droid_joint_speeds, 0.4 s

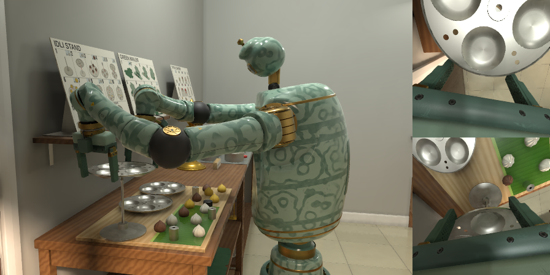R joints 100 -13 -74 61 -137 116 138, 505 145 209, 4 15 -99, -97 25 0, 97. L joints 89 49 -58 81 141 -140 -19, 554 329 211, -3 -14 -99, -97 24 0, 96. Torso joints 270. Base. Camera 73 1203 448, 20 -97 -14, -98 -20 1

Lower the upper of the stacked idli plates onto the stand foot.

[-0.03, -0.03, -0.01, -0.03, -0.01, -0.04, 0.01, 0.13, -0.05, 0.02, 0.03, 0.00, -0.05, 0.03, -0.05, 0.14, 0.000, 0.000, 0.000, 0.000]
